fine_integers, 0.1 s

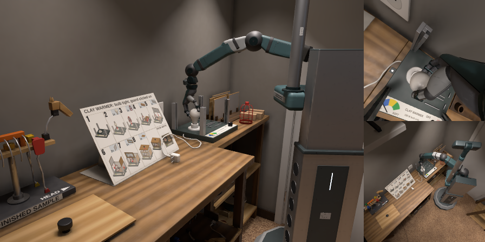R 210 606 114, -40 -45 -80, 53 59 -60, 55, tips 15 8 124, 21 79 125, 4 78 125. Base. Camera -1247 591 471, 96 5 -27, 6 -100 0
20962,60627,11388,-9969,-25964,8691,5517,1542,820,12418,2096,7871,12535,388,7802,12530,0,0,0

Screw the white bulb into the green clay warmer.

21014,60211,11361,-15355,-21924,7419,4049,1524,2105,12349,2082,6954,12422,417,7149,12405,2,0,-2
